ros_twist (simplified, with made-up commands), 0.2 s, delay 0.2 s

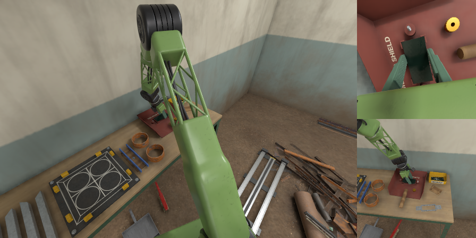R 871 -17 842, 13 -32 -94, -91 -40 1, 50. Base. Camera 20 166 1523, 73 -26 -64, -34 -94 0

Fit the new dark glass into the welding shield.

twist: {linear: {x: 0.000, y: 0.000, z: 0.000}, angular: {x: 0.00, y: 0.00, z: 0.00}}
gripper: {position: 0.045}
cmd_vel: {linear: {x: 0.000, y: 0.000}, angular: {z: 0.00}}
